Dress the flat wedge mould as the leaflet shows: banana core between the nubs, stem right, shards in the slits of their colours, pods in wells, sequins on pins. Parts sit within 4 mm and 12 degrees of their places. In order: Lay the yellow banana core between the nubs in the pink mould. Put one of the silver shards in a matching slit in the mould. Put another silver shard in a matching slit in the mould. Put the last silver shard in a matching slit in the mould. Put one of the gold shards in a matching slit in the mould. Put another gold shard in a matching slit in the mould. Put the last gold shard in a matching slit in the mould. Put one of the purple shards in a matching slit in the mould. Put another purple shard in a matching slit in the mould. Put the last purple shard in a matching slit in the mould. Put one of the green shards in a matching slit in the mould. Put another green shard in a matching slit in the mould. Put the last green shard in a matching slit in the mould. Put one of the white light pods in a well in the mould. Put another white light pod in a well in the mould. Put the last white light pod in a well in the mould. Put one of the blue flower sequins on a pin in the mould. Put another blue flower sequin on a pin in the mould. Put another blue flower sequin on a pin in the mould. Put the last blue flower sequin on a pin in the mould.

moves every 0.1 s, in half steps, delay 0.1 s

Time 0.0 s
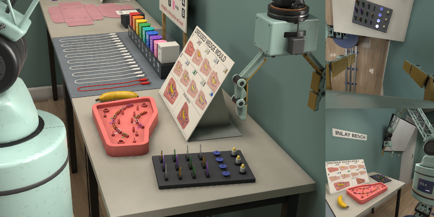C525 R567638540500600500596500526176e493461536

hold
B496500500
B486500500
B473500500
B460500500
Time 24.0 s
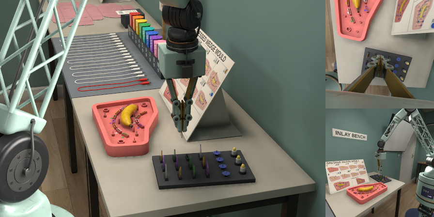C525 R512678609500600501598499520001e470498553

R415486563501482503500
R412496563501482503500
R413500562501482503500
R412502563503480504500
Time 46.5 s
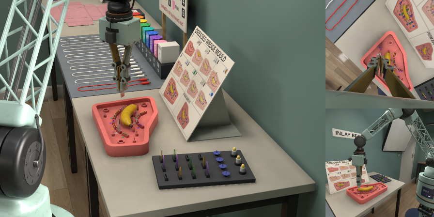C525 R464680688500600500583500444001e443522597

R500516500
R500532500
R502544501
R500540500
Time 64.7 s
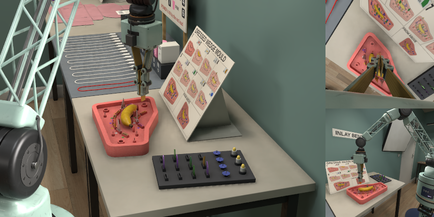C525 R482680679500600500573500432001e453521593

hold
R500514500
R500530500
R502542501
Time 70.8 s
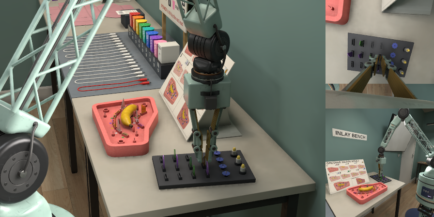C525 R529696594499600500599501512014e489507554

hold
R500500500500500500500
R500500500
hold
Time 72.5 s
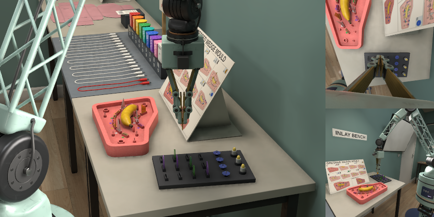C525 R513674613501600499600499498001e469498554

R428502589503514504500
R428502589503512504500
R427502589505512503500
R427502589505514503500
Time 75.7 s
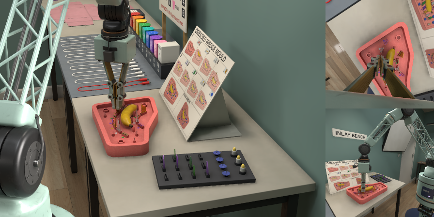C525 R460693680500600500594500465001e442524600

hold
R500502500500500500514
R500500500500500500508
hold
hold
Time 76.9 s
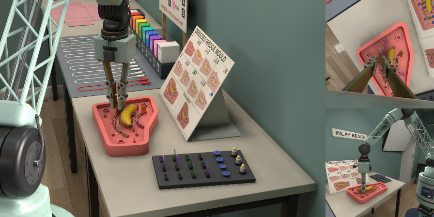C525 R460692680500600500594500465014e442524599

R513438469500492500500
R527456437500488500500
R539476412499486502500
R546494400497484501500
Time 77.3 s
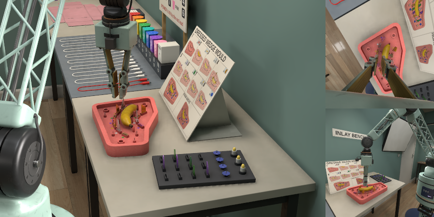C525 R463679673501600501595500470014e442514589

R547498398497484501500
R545500397498482499500
R546500395496482498500
R546498395496484500500
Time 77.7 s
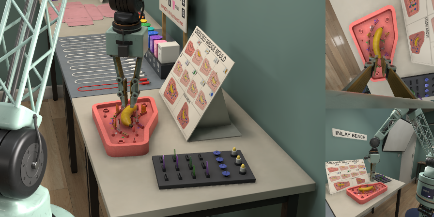C525 R471679654500600502598501480014e448505576

R547500396496484500500
R546500395494484499500
R545500397495484497500
R547502396496484498500
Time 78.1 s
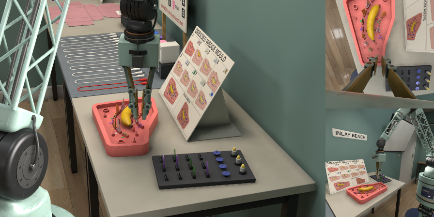C525 R482678628499600502600501494014e454498564

R547500396496484498500
R545500397496484498500
R544504399495484497500
R540520411495488497500
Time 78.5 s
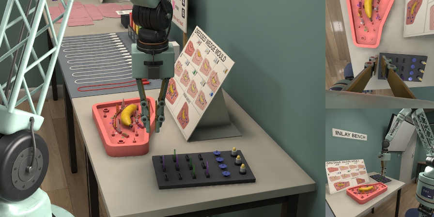C525 R492678606499600502600501507014e460493551

R532534431
R518540460
R508538484
R501524498
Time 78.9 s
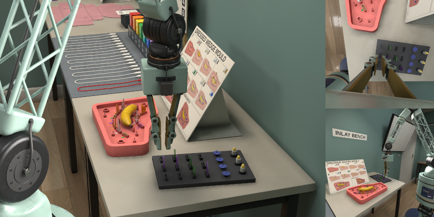C525 R499684591499600502599501512014e467494547

hold
hold
hold
R502512501
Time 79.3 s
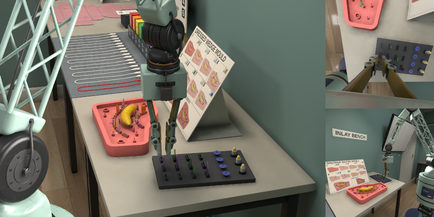C525 R499687590500600500599500512014e468496550

R502522501
R502530501
R500528500
R500526500
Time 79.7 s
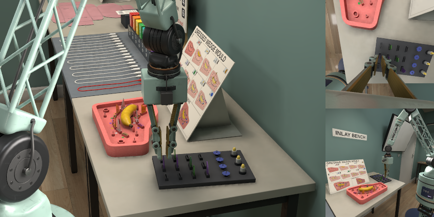C525 R499691590500600500599500512014e471498553

R498522499
hold
R500502500
R500500500
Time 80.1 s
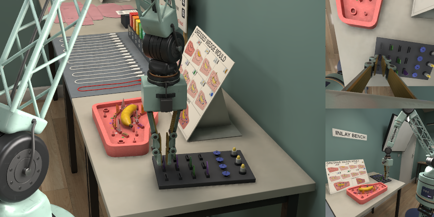C525 R499696590500600500599500512014e473501556

R500502500500500500486
hold
hold
hold
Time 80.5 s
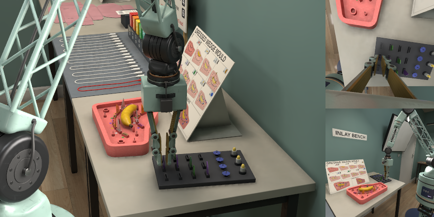C525 R499696590500600500599500512013e473501557

hold
hold
hold
hold
R500478500
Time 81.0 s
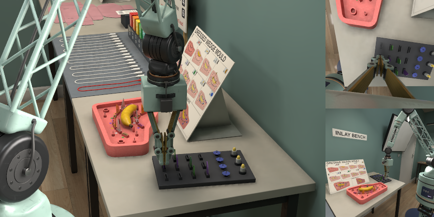C525 R499696590500600500599500512001e473501557

R499456502500498500500
R496430509500492500500
R494422526499488502500
R485426553499482502500
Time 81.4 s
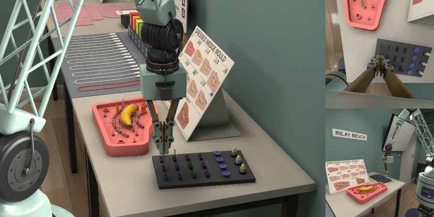C525 R499685592501600501599499516001e468496550

R479448577499480502500
R475472595499478502500
R471486602499478502500
R470496604502478501500
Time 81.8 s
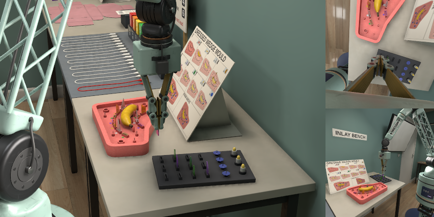C525 R494674608501600499595500530001e459493550

R470500604504478502500
R470502604505478503500
R470502604505480503500
R470502604504478500500
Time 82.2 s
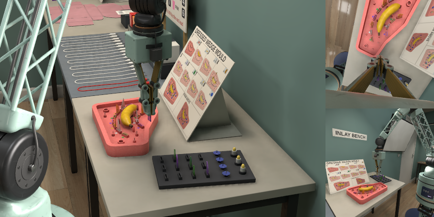C525 R488674631500600498589501545001e455498562

R470504599504478500500
R476512589504484500500
R479522572504490502500
R487526543
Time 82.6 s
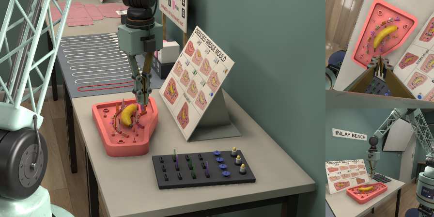C525 R482675651501600498582500557001e452505574

R496526518
R500518504
R502512501
R500504500
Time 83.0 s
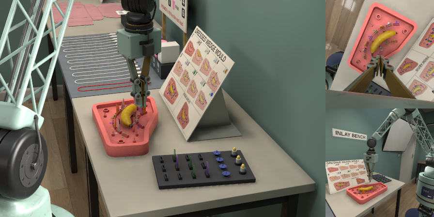C525 R481680655500600499582500558001e453509579

hold
hold
hold
R500516500
R500532500
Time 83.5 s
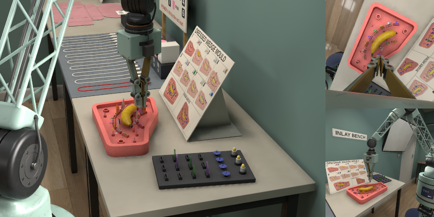C525 R481680655500600500582500558001e453509580

R502542501
R500540500
R500532500
R500522500503500499500
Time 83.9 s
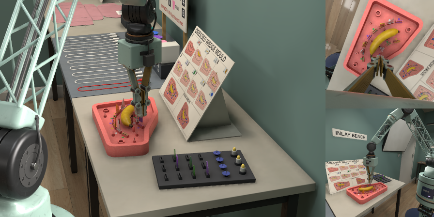C525 R481689654500600499582501558001e454513584

R500514500
R500514500
R500512500
R500512500
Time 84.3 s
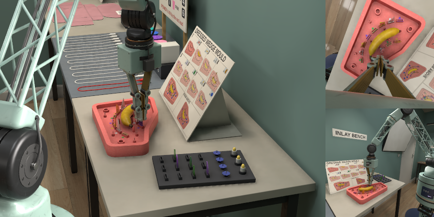C525 R481692655500600500582500558001e455515586

hold
hold
R500500500500500500514
R500500500500500500508
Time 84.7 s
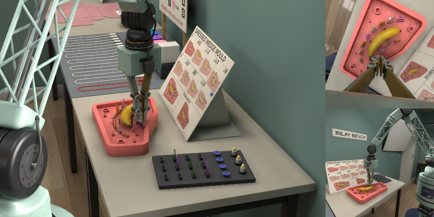C525 R481693655500600500582500558001e455515586

hold
hold
hold
hold
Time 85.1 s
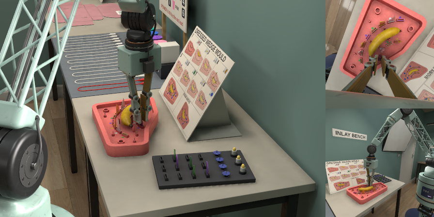C525 R481693655500600500582500558014e455515586

hold
hold
R500478500
R501456498
R504438487500504500500
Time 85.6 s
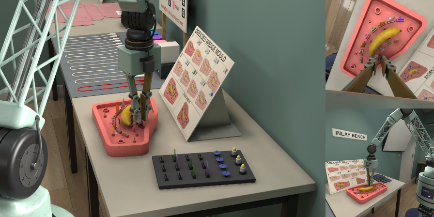C525 R481692655500600500582500558014e455515586

R511438474499510502500
R525454445497516501500
R538474420498522499500
R544492403499524502500
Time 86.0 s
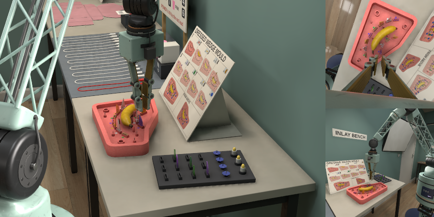C525 R483680651500600501585499553014e454506576

R543496401499524502500
R545500402497522501500
R544502399496522498500
R546500400496524498500
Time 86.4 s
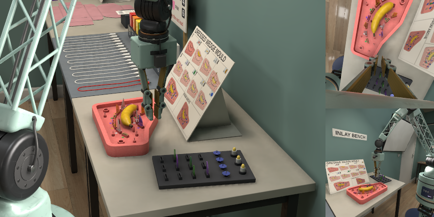C525 R493678627499600502593500536014e460500563

R545500402496524500500
R546502400496524500500
R545506402494522499500
R538520416495514497500
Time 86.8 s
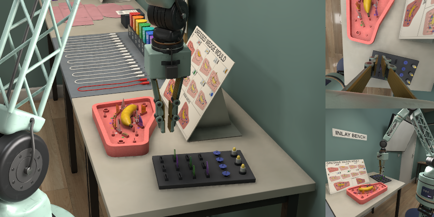C525 R501678609499600502598500521014e466495551

R530534437
R518542464
R507536486496500498500
R498522499
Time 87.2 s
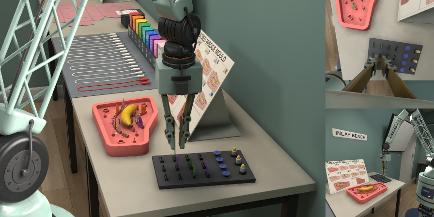C525 R509683592499600502599500512014e473496548

hold
hold
hold
R502512501
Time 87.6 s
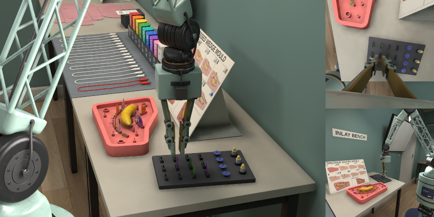C525 R509687592500600500599500512014e474498550

R502522501
R500528500
R499528497
R500526500
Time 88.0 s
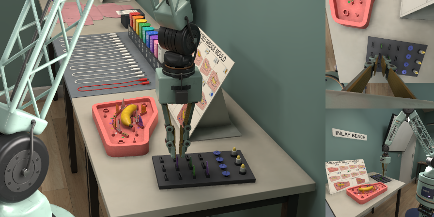C525 R509691592500600500599500513014e476500553

R500522500
R500512500
hold
hold
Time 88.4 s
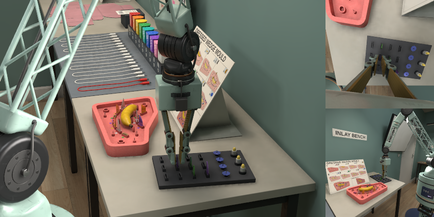C525 R509696592500600500599500513014e478503556

R500498500500500500486
R500500500
hold
hold
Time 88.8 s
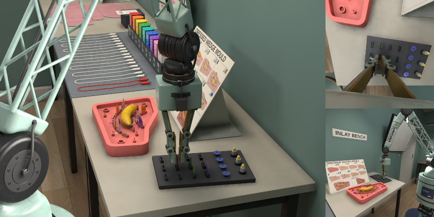C525 R509695592500600500599500513005e478503555

hold
hold
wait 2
R500480500
R497458501
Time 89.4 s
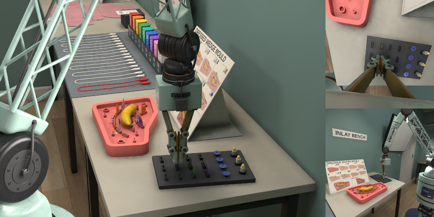C525 R509695592500600500599500513001e478503555

R494432508
R486420520
R469426540497502501500
R455446563
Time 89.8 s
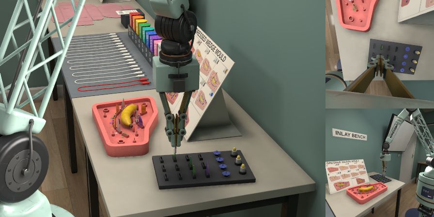C525 R508682594501600501599499512001e470495548

R445470578
R441484582501500503500
R439496586
R437502585
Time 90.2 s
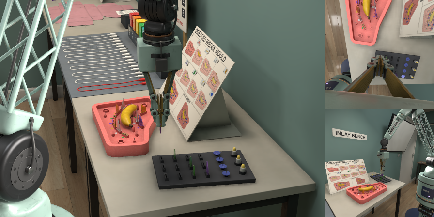C525 R497674609501600499599499511001e459493551

R436502587503502504500
R436502587
R437502585
R437502585
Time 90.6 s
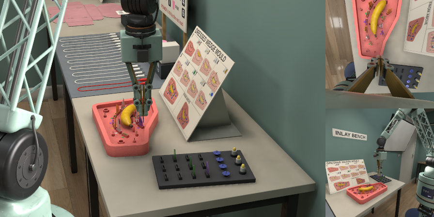C525 R482674629501600498599499510001e452497561

R436500587
R436502587504502502500
R436504587
R438504583
